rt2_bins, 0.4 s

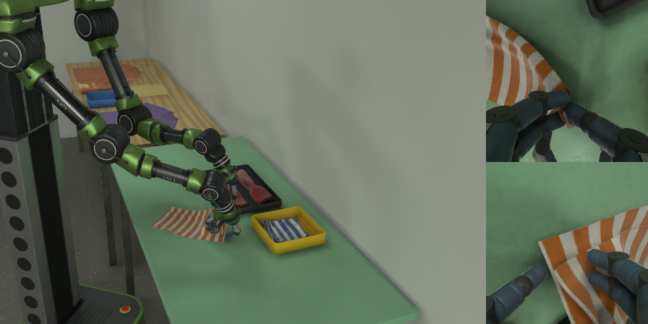R 652 -39 28, -29 37 -88, -95 -1 31, 39, tips 0 -28 146, 12 28 147, -12 28 146. L 632 27 93, -4 -16 -99, 99 15 -6, 0, tips 0 6 143, 12 -7 145, -12 -7 145. Base. Camera 1108 -1492 1014, -23 87 -43, 96 27 3

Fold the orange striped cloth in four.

0 125 128 129 128 128 128 195 128 132 128 128 123 128 128 124 128 128 128 128 128 128 128 255 128 128 128 128 128 128 128 128 128 128 128 128
